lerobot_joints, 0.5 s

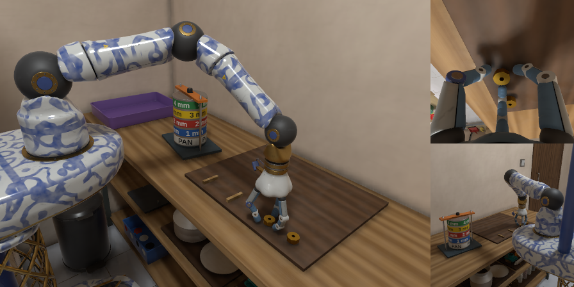R joints 18 74 -50 82 63 54 -33, 409 -407 31, -2 -2 -100, 61 -79 1, 44, tips 0 -30 147, 26 15 147, -26 15 147. Torso joints 576. Base. Camera -156 -725 553, 66 61 -43, 69 -72 3
{"j1.pos": 18.4, "j2.pos": 74.1, "j3.pos": -50.0, "j4.pos": 82.3, "j5.pos": 62.9, "j6.pos": 53.7, "j7.pos": -33.2, "grip.pos": 31, "thumb_x.pos": 0.0, "thumb_y.pos": -30.2, "thumb_z.pos": 146.7, "index_x.pos": 26.1, "index_y.pos": 15.3, "index_z.pos": 146.6, "middle_x.pos": -25.6, "middle_y.pos": 14.8, "middle_z.pos": 146.6, "t1.pos": 576.1, "forward.pos": 0.0, "left.pos": 0.0, "turn_left.pos": 0.0}

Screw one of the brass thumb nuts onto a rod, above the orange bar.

{"j1.pos": 18.4, "j2.pos": 74.1, "j3.pos": -49.9, "j4.pos": 82.3, "j5.pos": 63.0, "j6.pos": 53.5, "j7.pos": -33.1, "grip.pos": 23, "thumb_x.pos": 0.0, "thumb_y.pos": -22.9, "thumb_z.pos": 145.7, "index_x.pos": 19.7, "index_y.pos": 11.0, "index_z.pos": 145.2, "middle_x.pos": -19.2, "middle_y.pos": 10.8, "middle_z.pos": 145.1, "t1.pos": 576.0, "forward.pos": 0.0, "left.pos": -0.2, "turn_left.pos": 0.0}
